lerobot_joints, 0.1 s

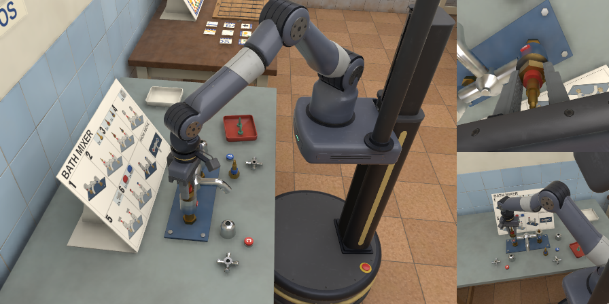R joints -40 57 55 0 68 -121, 512 378 953, 0 0 -100, 33 94 0, 29. Torso joints 549. Base. Camera 430 1111 1732, -2 -75 -66, -100 1 2
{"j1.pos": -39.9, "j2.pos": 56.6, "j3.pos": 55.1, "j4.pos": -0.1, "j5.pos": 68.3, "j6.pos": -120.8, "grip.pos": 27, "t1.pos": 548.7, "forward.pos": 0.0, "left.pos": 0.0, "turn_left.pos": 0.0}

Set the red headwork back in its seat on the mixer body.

{"j1.pos": -39.9, "j2.pos": 56.5, "j3.pos": 55.6, "j4.pos": -0.3, "j5.pos": 67.6, "j6.pos": -93.7, "grip.pos": 0, "t1.pos": 548.6, "forward.pos": 0.1, "left.pos": 0.0, "turn_left.pos": 0.0}
